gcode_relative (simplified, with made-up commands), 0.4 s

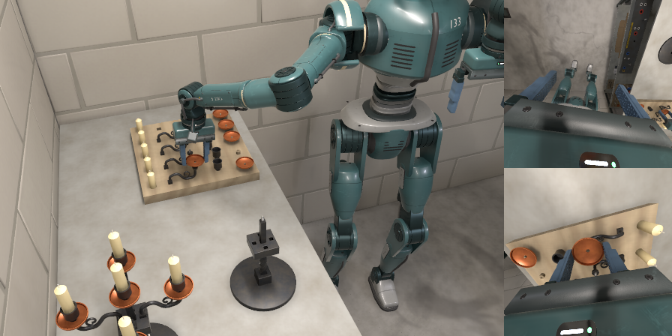R 145 -637 959, 1 -7 -100, 19 -98 7, 54. L 417 -4 1257, 0 0 -100, 0 -100 0, 110. Base. Camera 1214 -563 1780, -77 7 -63, 10 99 -2

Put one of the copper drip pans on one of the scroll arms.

T1 G91 G1 X0.4 Y-1.1 Z-6.0 A0.4 B-0.5 C0.0 S44.1
